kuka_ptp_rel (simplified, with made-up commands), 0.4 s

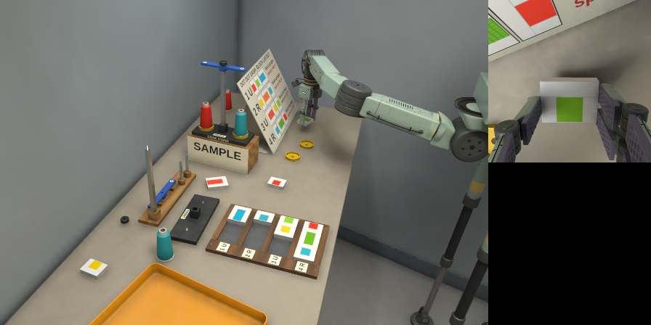R joints -4 103 95 73 77 89 -44, 743 -337 60, 1 0 -100, -43 -90 0, 54. Torso joints 591. Base. Camera 595 1288 859, 20 -82 -54, -97 -26 3

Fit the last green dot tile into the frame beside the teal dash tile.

PTP_REL {A1 -14.77, A2 1.91, A3 -4.10, A4 14.80, A5 -1.34, A6 0.93, A7 9.12}
GRIP(44.9)
